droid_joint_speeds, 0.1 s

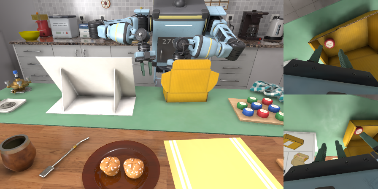R joints 112 56 -93 130 64 -73 58, 459 -192 127, 36 14 -92, -35 94 1, 30. L joints 96 10 -79 96 65 -96 51, 464 -31 82, 10 -5 -99, 52 85 1, 53. Torso joints 401. Base. Camera 1360 -161 442, -89 -6 -44, -7 100 0

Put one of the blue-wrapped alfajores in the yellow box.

[0.02, 0.02, 0.02, 0.01, 0.02, -0.01, -0.01, 0.73, 0.08, 0.69, 0.08, 0.64, 0.17, -0.12, 0.73, 0.52, -0.008, 0.000, 0.000, 0.00]
